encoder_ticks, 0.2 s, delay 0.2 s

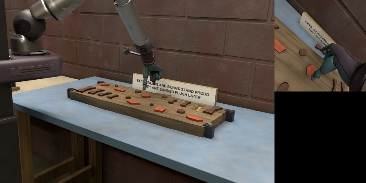R joints 46 57 32 96 15 7 -67, 592 -122 91, 0 0 -100, 95 33 0, 72, tips 15 -12 123, 15 106 124, 6 43 75, -10 40 66, -22 39 59. Torso joints 811. Base. Camera -428 -1088 444, 67 69 -27, 72 -69 3
2569,2698,2415,3140,2223,2125,1289,72,15,-12,123,15,106,124,6,43,75,-10,40,66,-22,39,59,811,0,0,2048

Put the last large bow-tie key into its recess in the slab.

2552,2706,2407,3118,2225,2131,1297,48,15,4,124,15,87,126,6,43,74,-10,40,66,-21,39,59,811,0,0,2048
